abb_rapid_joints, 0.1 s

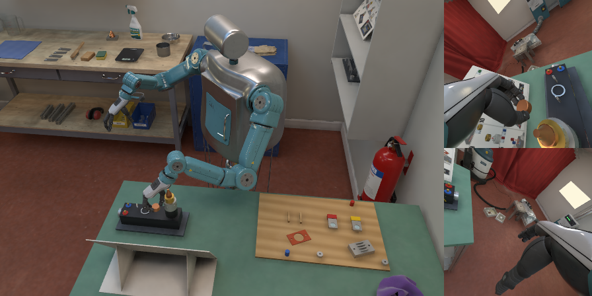R joints 29 47 -16 118 40 -90 31, 472 -315 249, 0 0 -100, 100 0 0, 96, tips 15 -12 123, 21 106 124, 4 106 125. L joints 35 18 -23 98 18 -87 19, 543 190 182, -1 0 -100, -99 10 1, 24, tips 15 -28 125, 24 -67 126, 6 -67 125. Torso joints 449. Base. Camera 866 1157 1283, -43 -64 -64, -83 56 -1
T_ROB_R: MoveAbsJ [29.1,46.9,-15.7,118.4,40.0,-89.9,30.6], vmax, fine, tool0;
T_ROB_R: g_MoveTo 96.0;
T_ROB_R: Set_thumb [15.0,-12.0,123.1];
T_ROB_R: Set_index [21.2,105.6,124.3];
T_ROB_R: Set_middle [4.0,106.3,125.3];
T_ROB_L: MoveAbsJ [34.8,17.5,-22.6,98.4,17.6,-86.5,19.2], vmax, fine, tool0;
T_ROB_L: g_MoveTo 24.3;
T_ROB_L: Set_thumb [15.3,-27.6,124.6];
T_ROB_L: Set_index [24.2,-67.1,125.7];
T_ROB_L: Set_middle [6.0,-66.7,125.3];
Set_torso [448.7];
Set_base [0.0,0.0,0.0];

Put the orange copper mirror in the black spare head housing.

T_ROB_R: MoveAbsJ [29.0,46.9,-15.6,118.4,40.0,-89.8,30.6], vmax, fine, tool0;
T_ROB_L: MoveAbsJ [37.0,11.8,-29.6,91.3,9.1,-83.6,29.4], vmax, fine, tool0;
T_ROB_L: g_MoveTo 9.3;
T_ROB_L: Set_thumb [16.6,-43.2,120.5];
T_ROB_L: Set_index [22.9,-58.7,123.6];
T_ROB_L: Set_middle [5.9,-60.5,123.1];
